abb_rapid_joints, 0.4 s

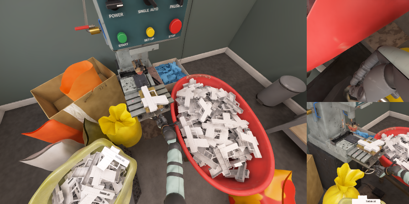R joints 29 11 68 -22 -27 165, 586 -203 518, 100 3 0, 0 -14 -99, 1, tips 16 35 124, 21 49 124, 5 54 125, -12 43 55, -28 41 51. Torso joints 38. Base. Camera 263 -24 1308, 48 -18 -86, -36 -93 0
MoveAbsJ [29.2,11.5,68.3,-22.1,-27.2,165.2], vmax, fine, tool0;
g_MoveTo 1.3;
Set_thumb [15.9,35.2,123.9];
Set_index [20.6,48.5,123.8];
Set_middle [5.0,54.3,125.3];
Set_ring [-11.8,43.0,55.4];
Set_little [-27.8,40.6,51.0];
Set_torso [37.9];
Set_base [0.0,0.0,0.0];

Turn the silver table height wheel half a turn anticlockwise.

MoveAbsJ [29.2,12.4,67.3,-22.5,-27.0,165.0], vmax, fine, tool0;
g_MoveTo 0.0;
Set_thumb [17.2,51.5,118.7];
Set_index [20.5,44.4,122.7];
Set_middle [5.0,46.0,121.3];
Set_ring [-11.7,43.1,55.3];
Set_little [-27.6,40.7,51.0];
Set_base [0.0,0.1,0.0];
